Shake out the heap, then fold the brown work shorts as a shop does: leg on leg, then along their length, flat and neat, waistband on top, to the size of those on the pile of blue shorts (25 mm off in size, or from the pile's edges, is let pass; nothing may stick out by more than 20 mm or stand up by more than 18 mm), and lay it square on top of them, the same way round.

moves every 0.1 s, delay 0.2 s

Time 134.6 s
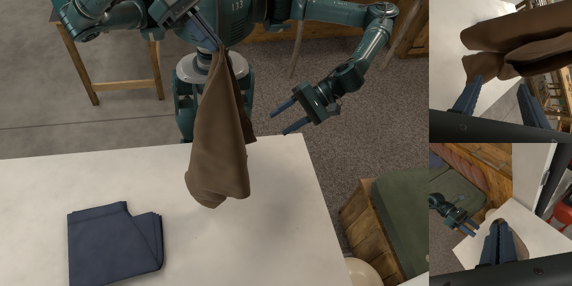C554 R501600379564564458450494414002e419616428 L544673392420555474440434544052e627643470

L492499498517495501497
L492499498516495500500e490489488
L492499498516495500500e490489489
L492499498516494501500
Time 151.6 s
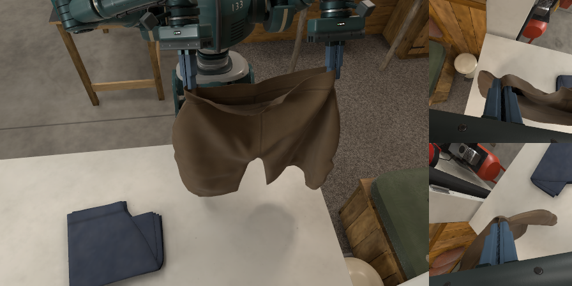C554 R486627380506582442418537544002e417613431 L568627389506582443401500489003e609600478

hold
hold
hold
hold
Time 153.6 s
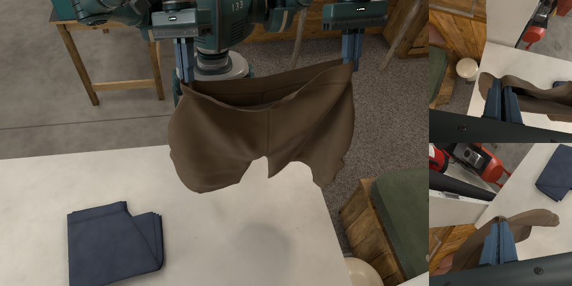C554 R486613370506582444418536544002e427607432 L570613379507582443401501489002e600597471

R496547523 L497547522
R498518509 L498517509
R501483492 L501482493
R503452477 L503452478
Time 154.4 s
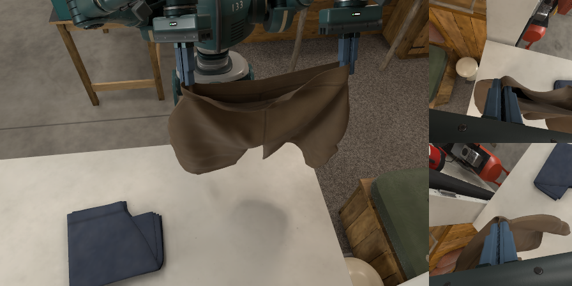C554 R486614371506583444418536545002e425609431 L570614380507582443401500489002e603598472

R496550523 L498549523e528511521
R496562529e464523499 L498561528e532517521
R497542521 L498541520e520512513
R499511507 L499511507
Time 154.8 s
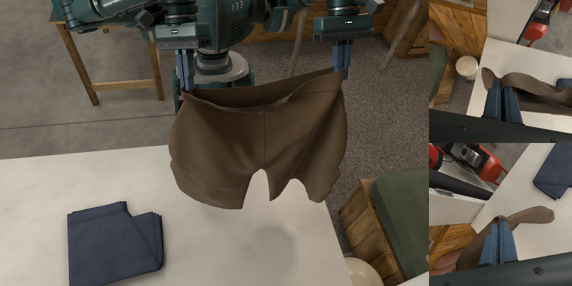C554 R485630378506582442418537544002e416614431 L569630387507582443401501489003e609601477

R501475489 L501475489
R503447475 L503447475
R504439472 L503440472
R502461483 L502462483
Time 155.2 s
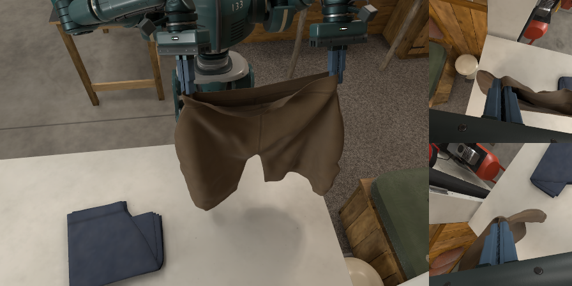C554 R485625376506582444418536544002e417614431 L569625385507582443401501489003e609601477

R500491497 L500491497
R498527512 L499526513e516506512
R497554524 L498553525e529513522
R496560528 L498560528e530516521
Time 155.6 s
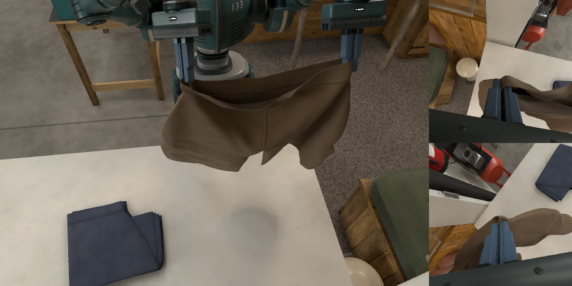C554 R486617372506582443418536544002e424609431 L570617382507582443401501489002e603598473

R497535518 L498534517
R498510507 L499508506
R500488500 L500487501
R500478500 L500478500
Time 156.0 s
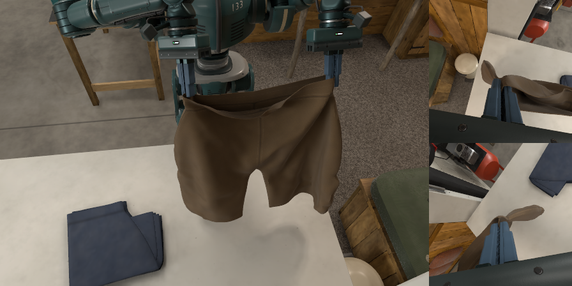C554 R485633380506582443418537544002e415616431 L569633389507582443401501489003e611602478

R500484501 L500484501
L500495501
hold
hold
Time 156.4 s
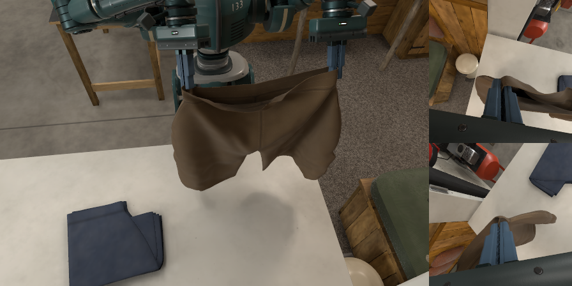C554 R485627380506582443418537544002e417613431 L569627390507582443401501489003e610601478

hold
hold
hold
hold
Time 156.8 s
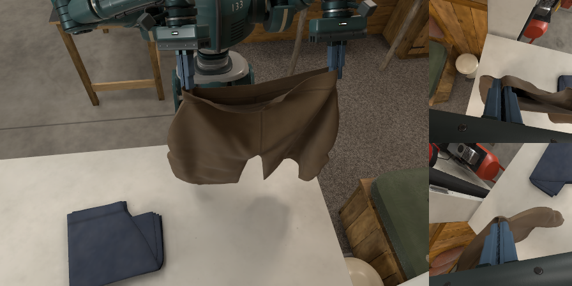C554 R485627380506582443418537544002e417613431 L569627389507582443401501489003e610601478

hold
hold
hold
hold
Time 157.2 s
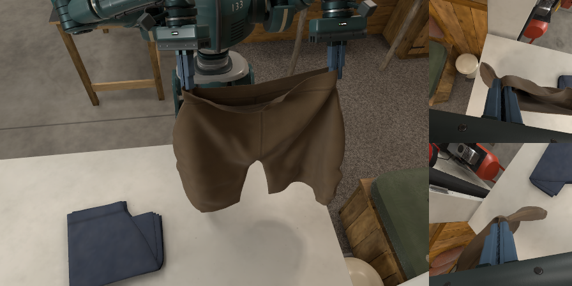C554 R485627380506582443418537544002e417613431 L569627389507582443401501489003e610601478

hold
hold
hold
hold
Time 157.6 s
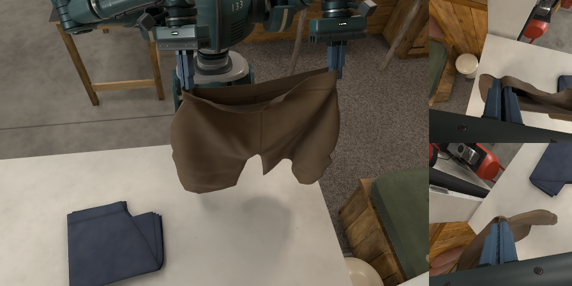C554 R485627380506582443418537544002e417613431 L569627389507582443401501489003e610601478

hold
hold
hold
hold
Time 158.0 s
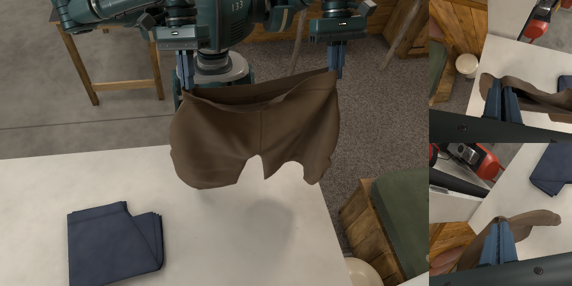C554 R485627380506582443418537544002e417613431 L569627389507582443401501489003e610601478

hold
hold
hold
hold
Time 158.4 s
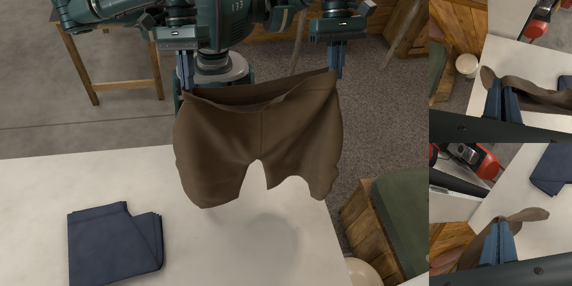C554 R485627380506582443418537544002e417613431 L569627389507582443401501489003e610601478

hold
hold
hold
hold
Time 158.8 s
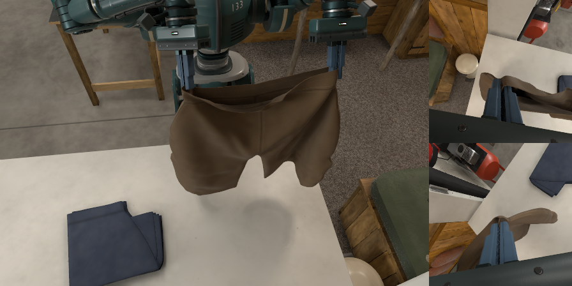C554 R485627380506582443418537544002e417613431 L569627389507582443401501489003e610601478

hold
hold
hold
hold
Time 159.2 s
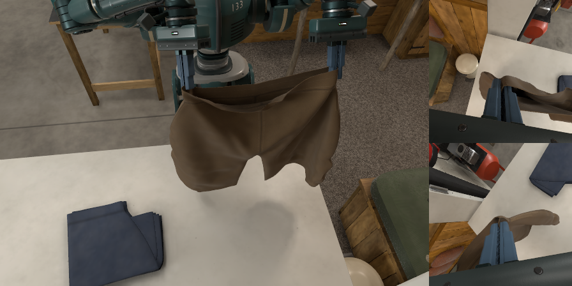C554 R485627380506582443418537544002e417613431 L569627389507582443401501489003e610601478

hold
hold
hold
hold
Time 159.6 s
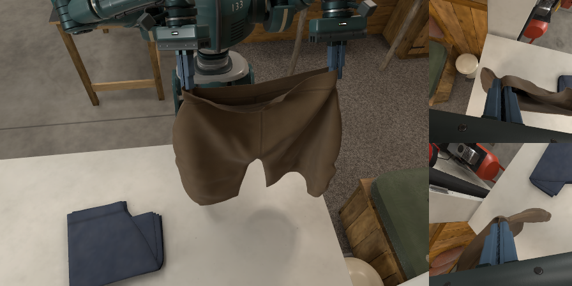C554 R485627380506582443418537544002e417613431 L569627389507582443401501489003e610601478

hold
hold
hold
hold
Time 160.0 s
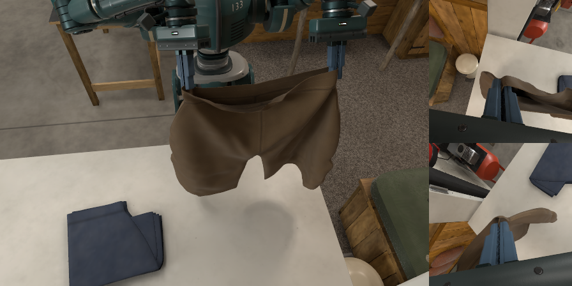C554 R485627380506582443418537544002e417613431 L569627389507582443401501489003e610601478

hold
hold
hold
hold
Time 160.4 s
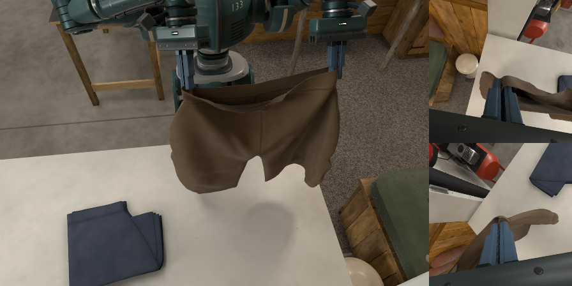C554 R485627380506582443418537544002e417613431 L569627389507582443401501489003e610601478

hold
hold
hold
hold
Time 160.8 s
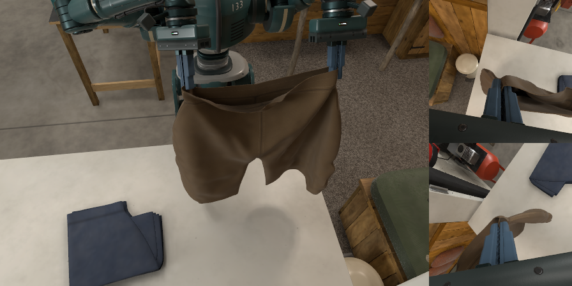C554 R485627380506582443418537544002e417613431 L569627389507582443401501489003e610601478

hold
hold
hold
hold
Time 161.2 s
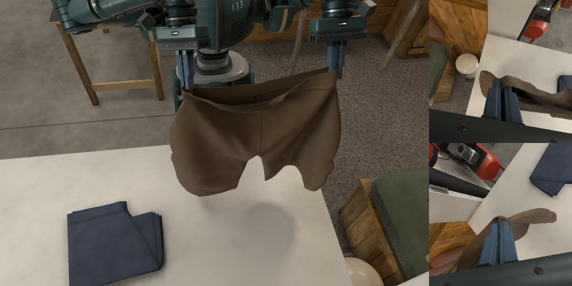C554 R485627380506582443418537544002e417613431 L569627389507582443401501489003e610601478

hold
hold
hold
hold
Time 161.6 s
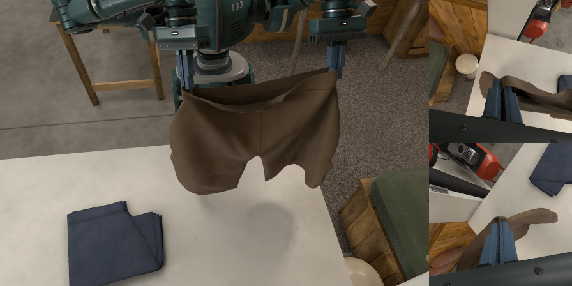C554 R485627380506582443418537544002e417613431 L569627389507582443401501489003e610601478

hold
hold
hold
hold
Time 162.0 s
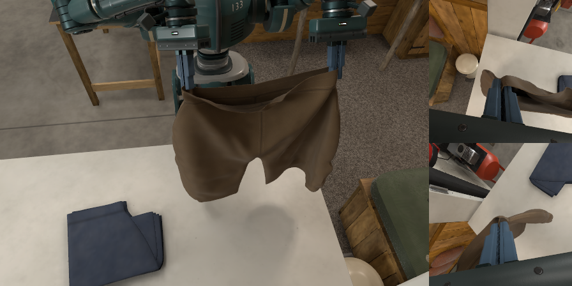C554 R485627380506582443418537544002e417613431 L569627389507582443401501489003e610601478

hold
hold
hold
hold
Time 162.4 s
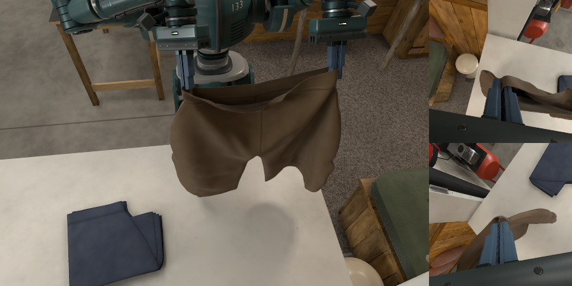C554 R485627380506582443418537544002e417613431 L569627389507582443401501489003e610601478

hold
hold
hold
hold
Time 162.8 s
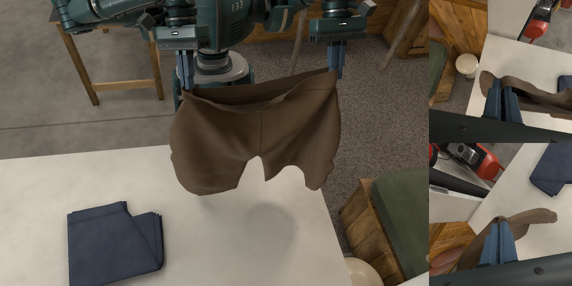C554 R485627380506582443418537544002e417613431 L569627389507582443401501489003e610601478

hold
hold
hold
hold
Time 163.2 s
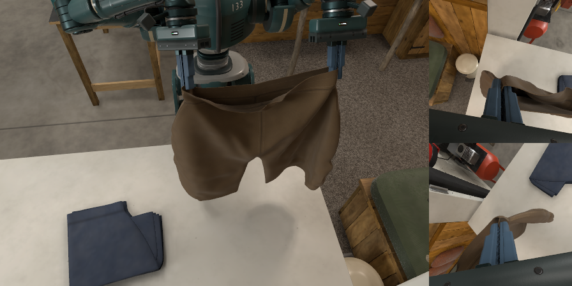C554 R485627380506582443418537544002e417613431 L569627389507582443401501489003e610601478

hold
hold
hold
hold
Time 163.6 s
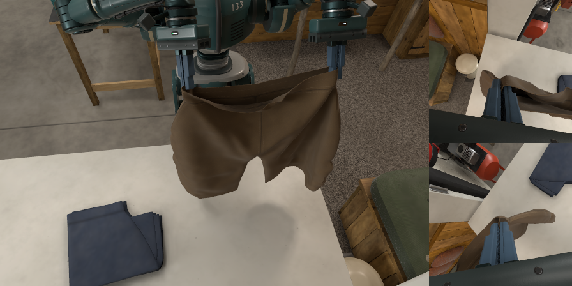C554 R485627380506582443418537544002e417613431 L569627389507582443401501489003e610601478

hold
hold
R503505476496500499500 L504505476496500500500
R507512450491500498500 L508512449492500500500
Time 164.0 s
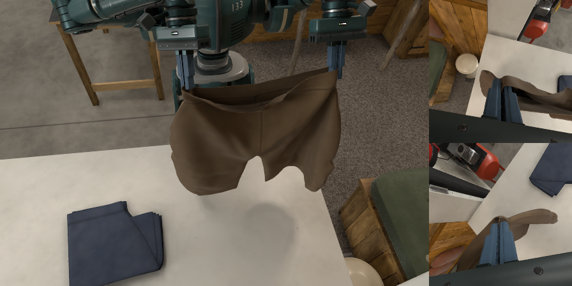C554 R485627380506582443418537544002e417613431 L569627389507582443401501489003e610601478

R510520430488500498500 L510520430488500499500e489510469
R511522422485500498500 L510524423485500498500e486513466
R511524422483501498500 L510525424483500498500e485518462
R510525427483500497500 L510527427483501498500e484522462
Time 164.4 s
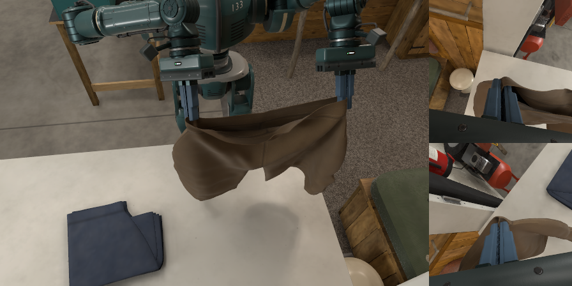C554 R488635353508572431419545538002e422620425 L572635362508572431401500489003e605605465

R509529437485500498500 L509530438486501498500
R507533451488500499500 L507533452489500498500
R505537474493500499500e506519493 L504537474493500499500e497524482
R502541494 L502542494e508523491
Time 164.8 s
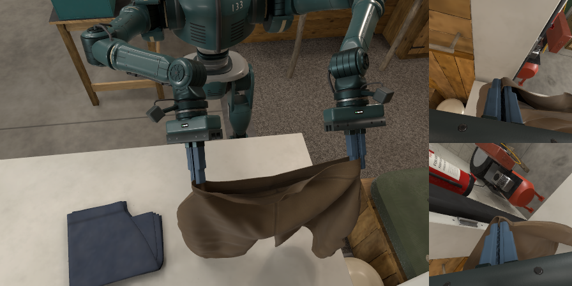C554 R492646328509558419420552529002e429629420 L576646337509558419401500489003e599613453

R499541511501500500500 L500541511501500500500
R498541523504500500500 L497540522503500501500
R496539531506500500500 L496539531505500501500e520514510
R495538536507500501500 L496538537507500501500e522514513
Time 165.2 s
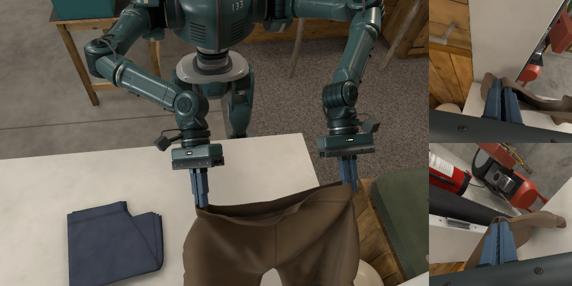C554 R492664327509556418420553527002e429636418 L576664336509556418401500489002e601622449

R495537539508500501500 L496536539508500501500
R495536541509500501500 L496536541508500501500
R494537543510500502500 L495537544509500501500
R494536544510500502500e487507504 L494536545510500501500
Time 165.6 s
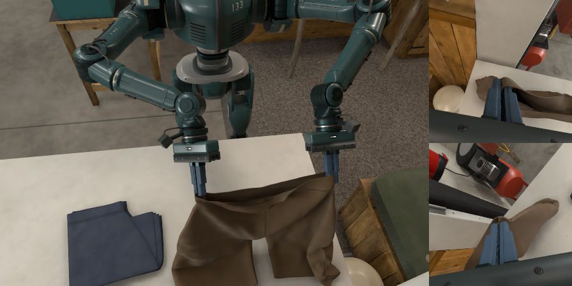C554 R491681343509564424419550532002e420642420 L574681352508564424401500489002e610627454

R494537545509501501500e488508504 L494537545510500501500e515515511
R494537545509501501500e489511504 L495537545509500501500e514516511
R495537545509500501500e489512504 L495537544508500501500
R494537544508500501500e492514503 L494536544507500501500
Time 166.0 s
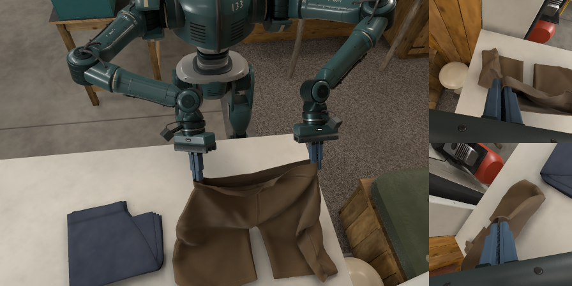C554 R488697363508574433419543539002e414646422 L572697372507575434401500489002e617632459

R494538543507500501500e494516503 L494538544507500501500e513523510
R494539543507500501500e497515502 L495538543507500501500
R495539542507500501500e498517502 L496539542507500501500
R495537541507500502500 L495537541507500501500
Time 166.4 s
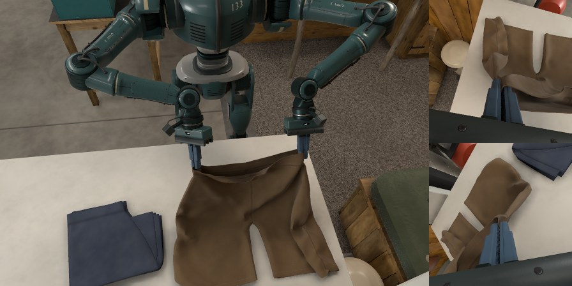C554 R486716385507582443418537544002e409654423 L570716394506582443401499489002e623642465

R494537540507500501500 L494537541507500501500e506522506
R495538540507500501500 L495538540507500500500e506527506
R496536538506501501500 L496535538506500500500
R496534536505501501500 L496534537506500501500e505523509
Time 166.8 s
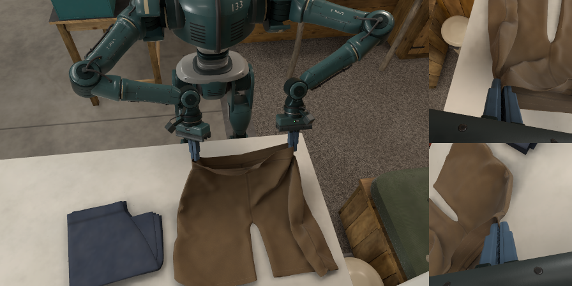C554 R484731401506587451418532547002e409660424 L568731410505587451401499489002e625649467

R496530533505500501500 L495531534505500501500e503523508
R496529532505500501500 L496529533504500500500e500519504
R496527531504500501500 L496526530503500500500e501519506
R496524528503500500500 L496524528503501501500e502519510
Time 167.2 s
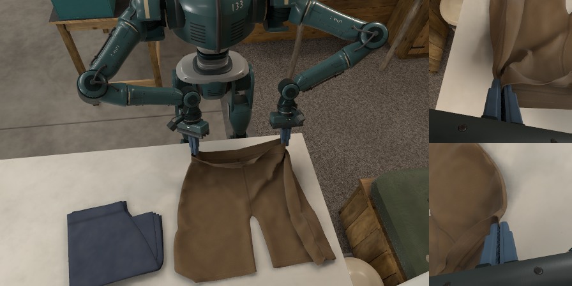C554 R482747418504591459418527550002e410672426 L566747428505591459401500488002e626662470

R496521526502500500500 L497521526503501501500e501516509
R497519524502500501500 L497518525503500500500
R498515521503500501500 L497515522
R498513519503500500500 L498513519502500501500
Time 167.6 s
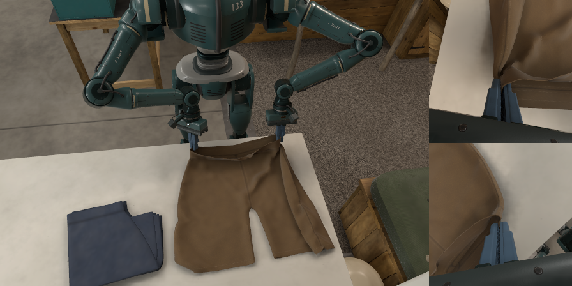C554 R481757430504592462417525551002e412680428 L564757439504593462401500489002e626669473

R498510515502500500500 L498510515503500501500e501511510
R498508512502500500500 L499508512503500500500e502514515
R499504506502500501500 L500505507e502510512
L500501502
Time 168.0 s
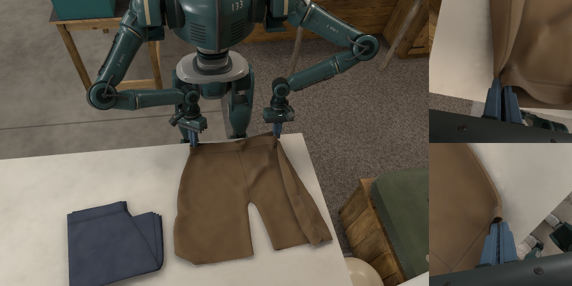C554 R480761437504594465417523551002e412685430 L564762446504594466401500489002e627675477

R500500500
hold
L500500500
hold
L500501500
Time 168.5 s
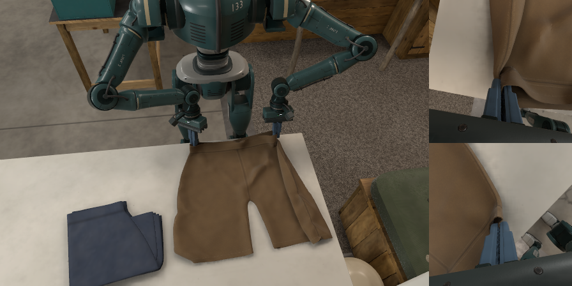C554 R480762437504594466417522552002e412685430 L564762447504594466401500489002e627676479

R499504501 L500504501501500500500
R499507501501500500500 L500507502e499506503
R500509502 L500508502501500500500e499508505
R500508502501500500500 L500507502502500500500e499507505
R500505501 L500504501
